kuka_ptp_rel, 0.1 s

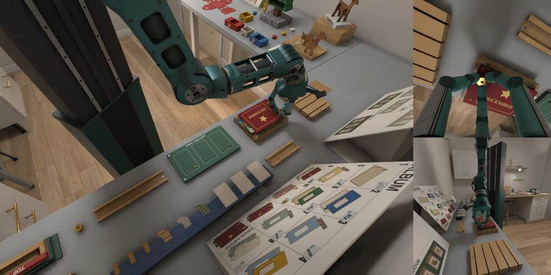R joints -48 12 83 8 -56 167, 365 337 55, 0 0 -100, -52 -85 0, 13, tips 0 -14 151, 12 7 151, -14 8 152. Torso joints 836. Base. Camera 367 -233 607, -28 50 -82, 88 47 -1

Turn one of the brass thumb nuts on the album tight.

PTP_REL {A1 0.03, A2 -0.06, A3 0.17, A4 0.01, A5 -0.10, A6 -0.03}
GRIP(0.1)
SET_thumb({thumb_x 0.0, thumb_y -1.8, thumb_z 1.0})
SET_index({index_x 1.9, index_y 1.4, index_z 1.4})
SET_middle({middle_x -2.0, middle_y 1.5, middle_z 2.0})
